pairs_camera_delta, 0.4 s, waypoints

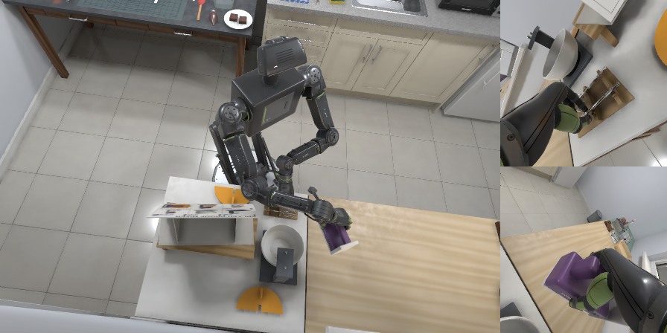R 341 238 1311, -3 62 79, 94 -25 23, 69, tips 15 4 125, 21 88 126, 4 88 125, -13 88 122, -28 86 109. L 171 173 1574, 20 51 84, 14 -86 49, 0, tips 15 -37 124, 16 -58 125, 6 -44 70, -10 -41 62, -21 -39 57. Base. Camera 2295, 8 -45 -89

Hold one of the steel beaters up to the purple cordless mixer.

R: position x=+0 y=-1 z=-2 rotation rx=-0.3 ry=+0.1 rz=-0.1 grip=-15 thumb thumb_x=+0 thumb_y=+51 thumb_z=-12 index index_x=-1 index_y=-29 index_z=-4 middle middle_x=+0 middle_y=-16 middle_z=-2 ring ring_x=+0 ring_y=-7 ring_z=+0 little little_x=+0 little_y=-3 little_z=+1 | L: position x=+1 y=-7 z=-14 rotation rx=+0.0 ry=+0.1 rz=+0.2 grip=+1 thumb thumb_x=+1 thumb_y=-14 thumb_z=-5 index index_x=+2 index_y=+13 index_z=-5 middle middle_x=+0 middle_y=+0 middle_z=-2 ring ring_x=+0 ring_y=+0 ring_z=-2 little little_x=+0 little_y=-1 little_z=-2 | base forward=+0 left=+0 turn_left=+0.0
